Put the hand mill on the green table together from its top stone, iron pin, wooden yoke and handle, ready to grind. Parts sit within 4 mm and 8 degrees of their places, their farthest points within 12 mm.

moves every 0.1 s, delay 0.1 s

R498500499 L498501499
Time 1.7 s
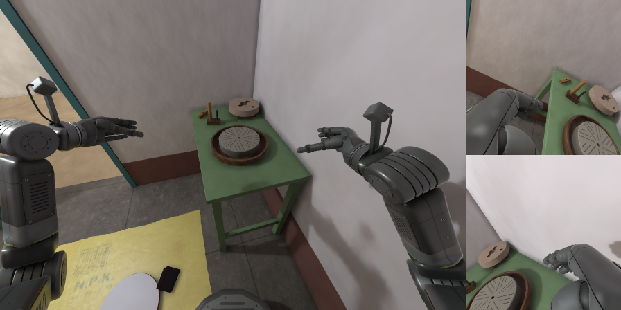C543 R557574343442552563573498568096t515488623i521606624m504606625r487607622l472604602e607608266 L425572355575546547561480423096t515512623i521394624m504394625r487393622l472396602e392610267

R498500500 B500500503
B500500510
B499500520
B499500531
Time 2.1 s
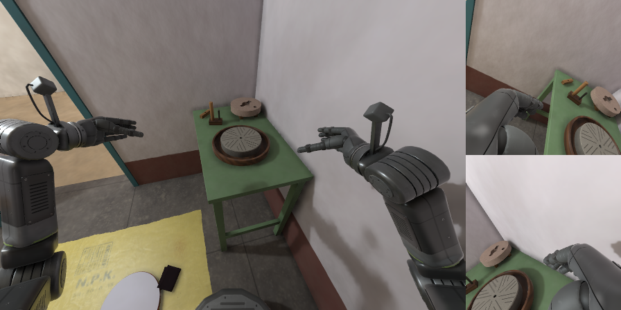C543 R557574343442552563573498568096t515488623i521606624m504606625r487607622l472604602e607608266 L425572355575546547561480423096t515512623i521394624m504394625r487393622l472396602e391610267

B499500541
B498500550
B498499557
L499501499 B498499564
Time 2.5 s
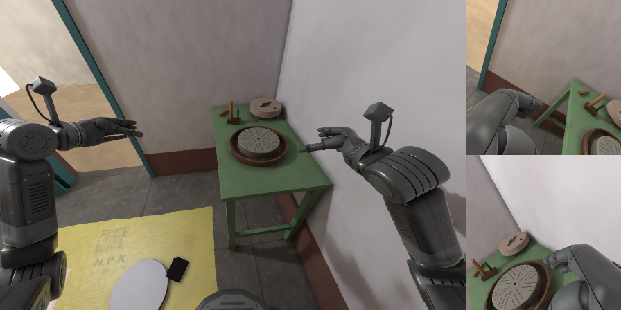C543 R557574343442552563573498569096t515488623i521606624m504606625r487607622l472604602e607608266 L425572355575546547561480423096t515512623i521394624m504394625r487393622l472396602e392610267

B498499570
B497500575
B497500578
B497500579
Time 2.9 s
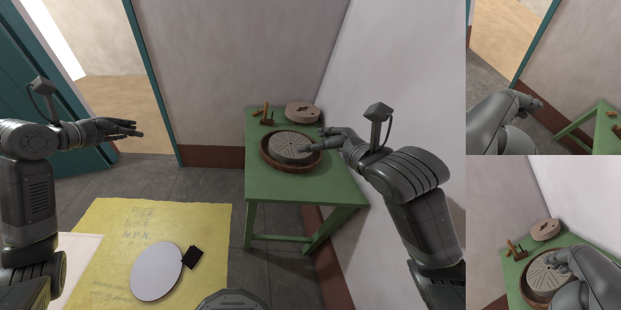C543 R557574343442552563573498569096t515488623i521606624m504606625r487607622l472604602e607608266 L425572355575546547561480423096t515512623i521394624m504394625r487393622l472396602e391610267

B498499581
B498499580
B497499578
B497500574
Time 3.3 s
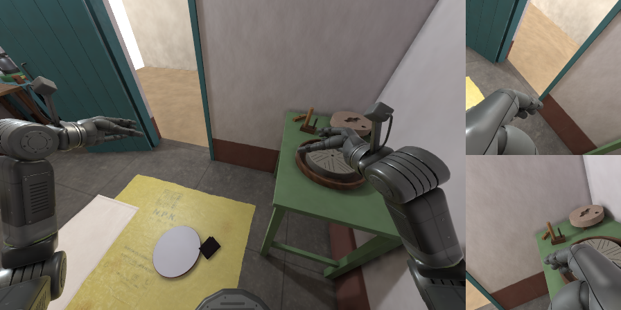C543 R557574343442552563573498568096t515488623i521606624m504606625r487607622l472604602e607608265 L425572355575546547561480423096t515512623i521394624m504394625r487393622l472396602e392610267

B498500570
B498500564
B498500556
B498500547
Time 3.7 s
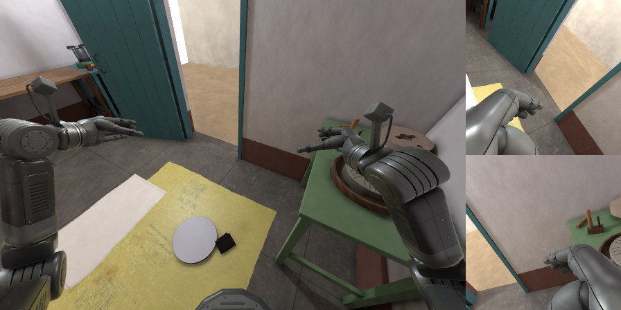C543 R558573343442552563573498569096t515488623i521606624m504606625r487607622l472604602e609608267 L425571356575545548561480423096t515512623i521394624m504394625r487393622l472396602e393610269

B499500540
B499499530
B500499520
B500500510
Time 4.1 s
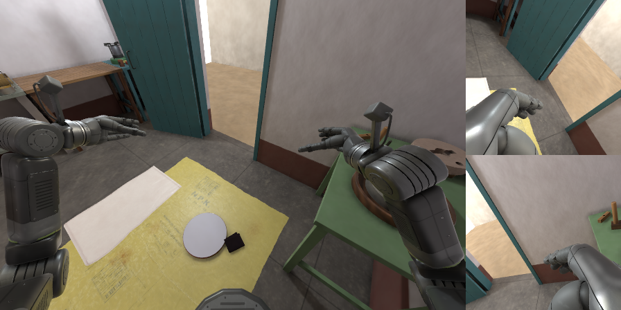C543 R559574345442552563573498568096t515488623i521606624m504606625r487607622l472604602e609608267 L427572357575546547561480423096t515512623i521394624m504394625r487393622l472396602e394610270

B500500506
B499500511
B499501521
B499501532
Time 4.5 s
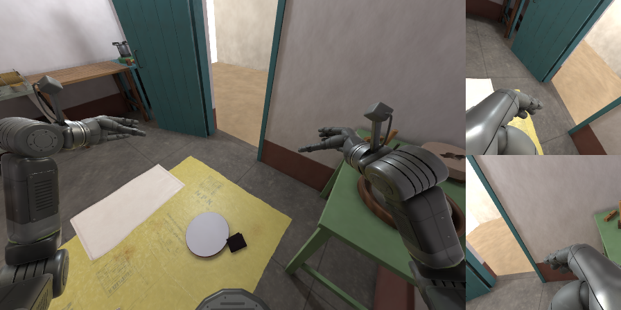C543 R558574345442552563573498568096t515488623i521606624m504606625r487607622l472604602e609608267 L426572357575546547561480423096t515512623i521394624m504394625r487393622l472396602e394610270

B499501541
B499501550
B498501558
B498501565
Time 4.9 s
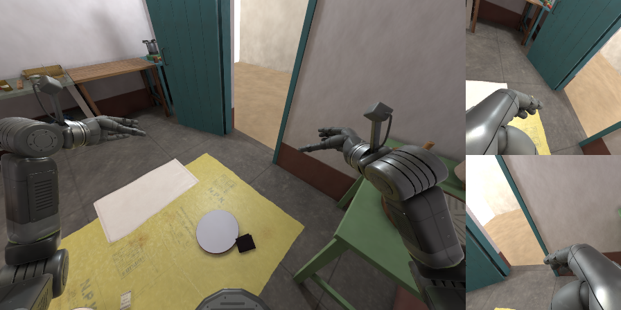C543 R558574345442552563573498568096t515488623i521606624m504606625r487607622l472604602e609608267 L426572357575546547561480423096t515512623i521394624m504394625r487393622l472396602e394610270

B498502571
B498502574
B498502578
B498502580
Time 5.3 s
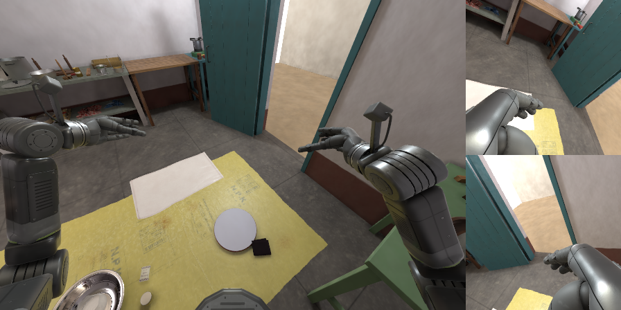C543 R559574345442552563573498569096t515488623i521606624m504606625r487607622l472604602e609609267 L426572357575546547561480423096t515512623i521394624m504394625r487393622l472396602e394610270

B498502582
B499502581
B499502577
B499501574
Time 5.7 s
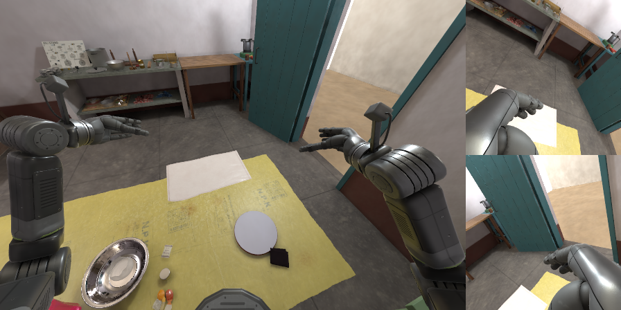C542 R560574347442552563573498568096t515488623i521606624m504606625r487607622l472604602e611609268 L428572359575546547561480423096t515512623i521394624m504394625r487393622l472396602e397610273

B498501569
B497501564
B497502556
B498502548
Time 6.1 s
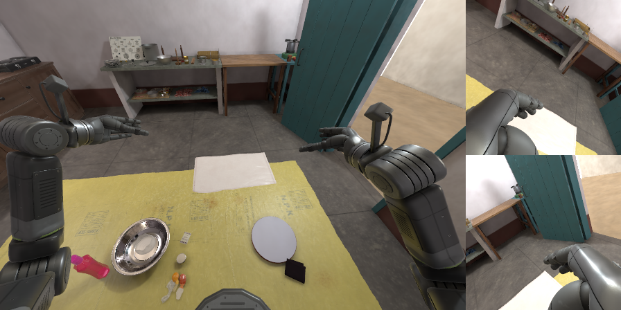C542 R560574346442552563573498568096t515488623i521606624m504606625r487607622l472604602e611609268 L428572359575546547561480423096t515512623i521394624m504394625r487393622l472396602e397610273

B499501539
B500500530
B500500520
B500500509
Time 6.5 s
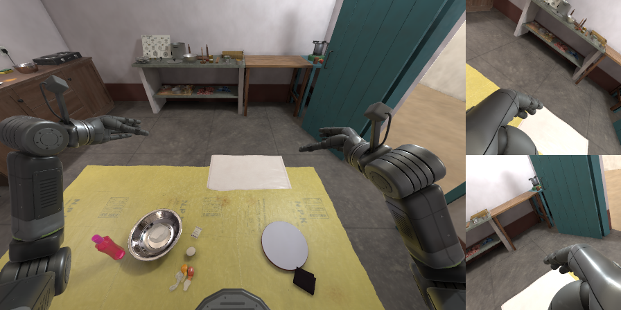C542 R560574346442552563573498568096t515488623i521606624m504606625r487607622l472604602e611609268 L428572359575546547561480423096t515512623i521394624m504394625r487393622l472396602e397610273

B500500505
B500501510
B500501521
B500501531
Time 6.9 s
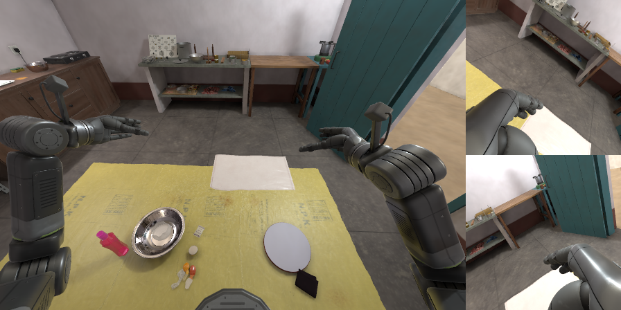C542 R560574346442552563573498568096t515488623i521606624m504606625r487607622l472604602e611609268 L428572359575546547561480423096t515512623i521394624m504394625r487393622l472396602e396610273

B500501541
B500502549
B500502557
B500502563
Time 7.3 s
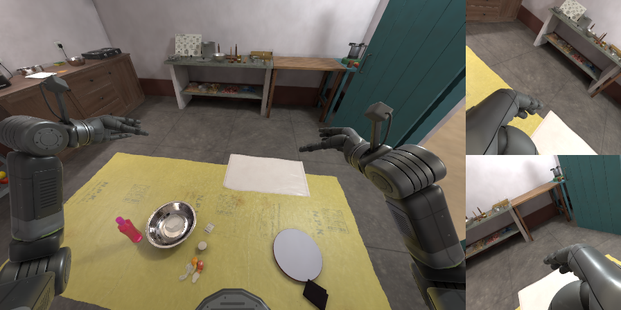C542 R560574346442552563573498568096t515488623i521606624m504606625r487607622l472604602e611609268 L428572359575546547561480423096t515512623i521394624m504394625r487393622l472396602e396610273

B500502570
B500502574
B500503577
B501503580
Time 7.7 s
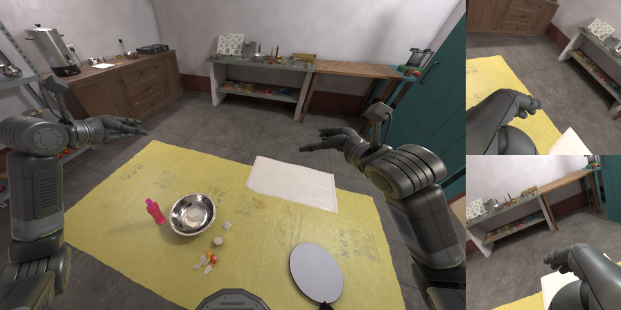C542 R560574346442552563573498568096t515488623i521606624m504606625r487607622l472604602e611609268 L428572359575546547561480423096t515512623i521394624m504394625r487393622l472396602e396610273

B501502580
B501502580
B500503580
B500503576
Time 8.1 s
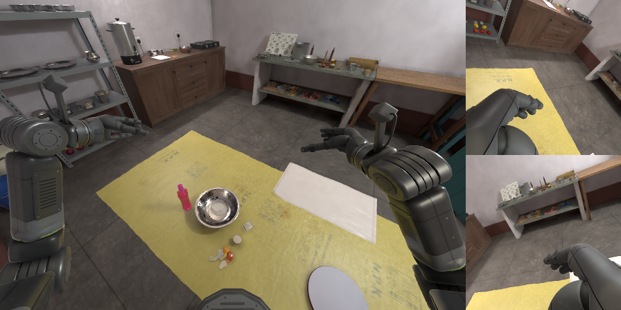C543 R562574345442552563573498568096t515488623i521606624m504606625r487607622l472604602e615609264 L430572357575546547561480423096t515512623i521394624m504394625r487393622l472396602e399609271

B500502572
B500502567
B500502561
B500502553
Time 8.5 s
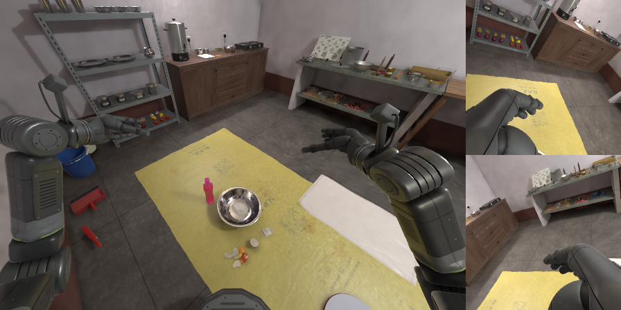C543 R562574345442552563573498568096t515488623i521606624m504606625r487607622l472604602e614609264 L430572357575546547561480423096t515512623i521394624m504394625r487393622l472396602e399609272

B500502545
B500501536
B500501527
B500500516
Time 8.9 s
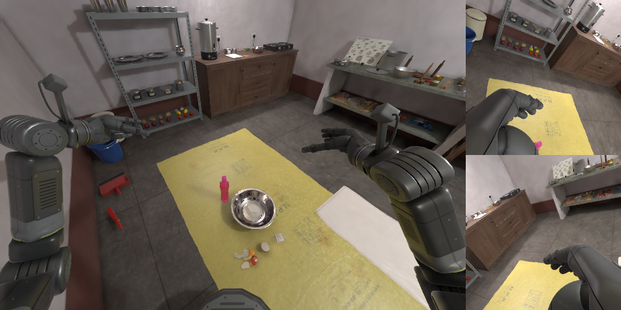C543 R562574345442552563573498568096t515488623i521606624m504606625r487607622l472604602e615609264 L430572357575546547561480423096t515512623i521394624m504394625r487393622l472396602e399609272

hold
hold
hold
hold
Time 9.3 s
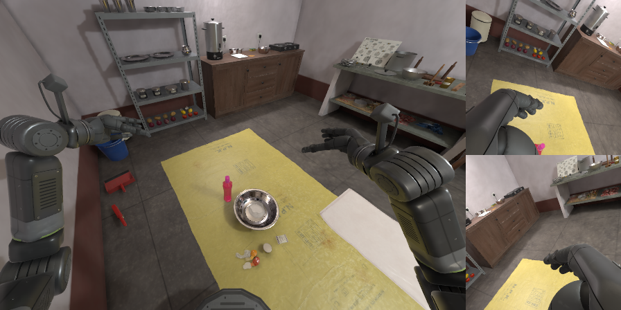C543 R562574345442552563573498568096t515488623i521606624m504606625r487607622l472604602e614609264 L430572357575546547561480423096t515512623i521394624m504394625r487393622l472396602e399609272

hold
B502502500
B507507499
B515514499
B523521498
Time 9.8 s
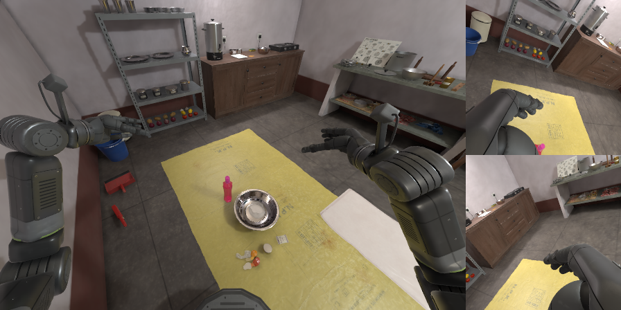C542 R562574345442552563573498568096t515488623i521606624m504606625r487607622l472604602e612609267 L430571357575546548561480423096t515512623i521394624m504394625r487393622l472396602e397609274

B530528497
B536535496
B541539496
B546543495
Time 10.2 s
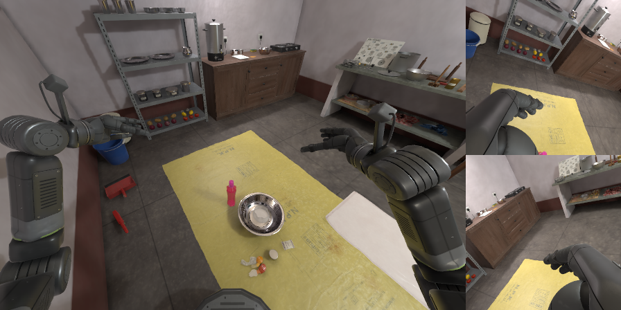C542 R561574345442552563573498568096t515488623i521606624m504606625r487607622l472604602e611609268 L429572358575546547561480423096t515512623i521394624m504394625r487393622l472396602e396609275

B548545495
B549546495
B549546495
B548545495
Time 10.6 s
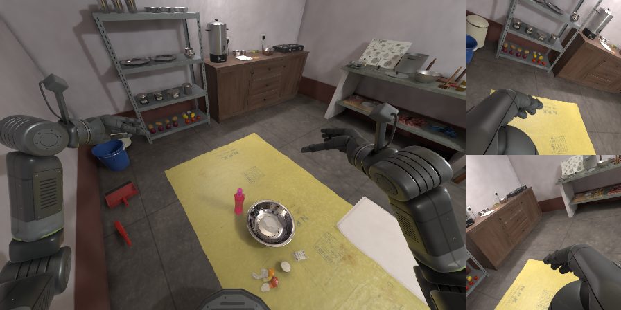C543 R562574345442552563573498568096t515488623i521606624m504606625r487607622l472604602e612609267 L430572357575546547561480423096t515512623i521394624m504394625r487393622l472396602e396609275

B545543496
R503501500 B541539496
B536534496
B530528497
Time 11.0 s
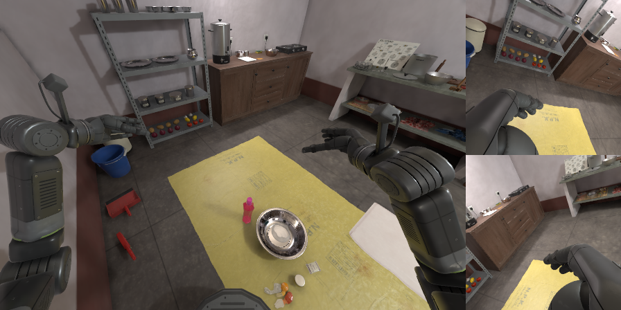C543 R563574344442552563573498568096t515488623i521606624m504606625r487607622l472604602e614609265 L431572357575546547561480423096t515512623i521394624m504394625r487393622l472396602e398609273

B523522498
B516516499
B509508500
B504503499
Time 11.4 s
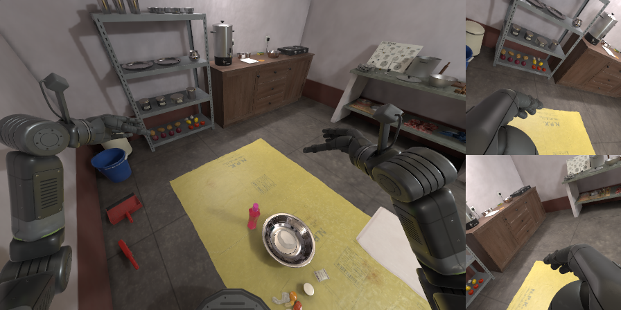C542 R564574345442552563573498568096t515488623i521606624m504606625r487607622l472604602e617609264 L431572357575546547561480423096t515512623i521394624m504394625r487393622l472396602e401609273

B506503498
L500500499 B512506496
B519511496
B526516495
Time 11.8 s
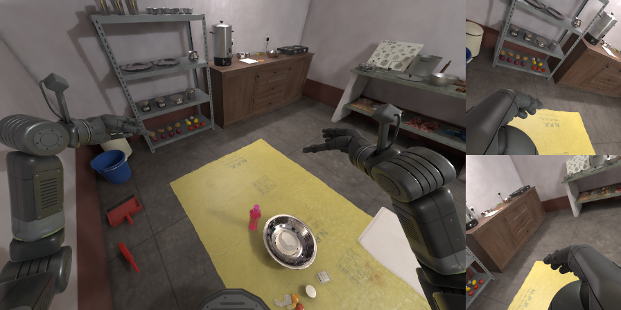C542 R562574345442552563573498568096t515488623i521606624m504606625r487607622l472604602e613609267 L430571358575546548561481423096t515512623i521394624m504394625r487393622l472396602e397609275

B533519494
B539522493
B544525492
B548528491
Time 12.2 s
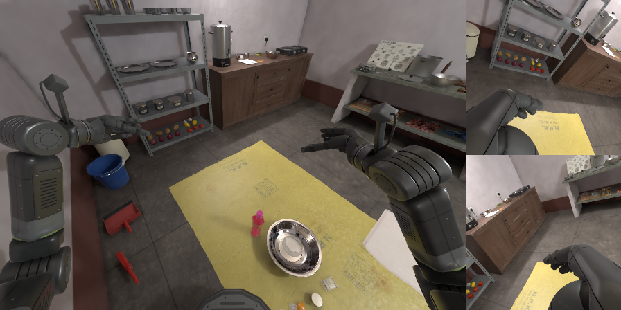C542 R562574345442552563573498568096t515488623i521606624m504606625r487607622l472604602e613609267 L430572358575546547561480423096t515512623i521394624m504394625r487393622l472396602e397609275

B552530490
B555532490
B558533489
B561534489
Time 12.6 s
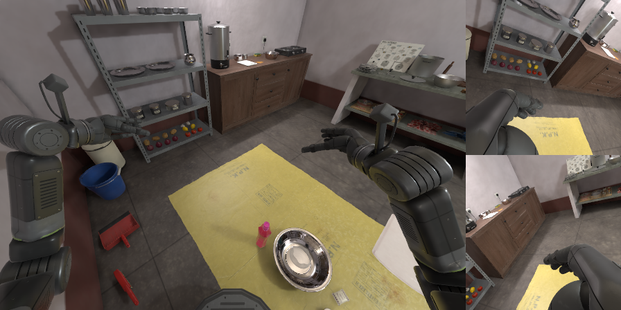C542 R562574345442552563573498568096t515488623i521606624m504606625r487607622l472604602e613609268 L430572357575546547561480423096t515512623i521394624m504394625r487393622l472396602e397609276

B562535488
B562535488
B563535488
B562535489
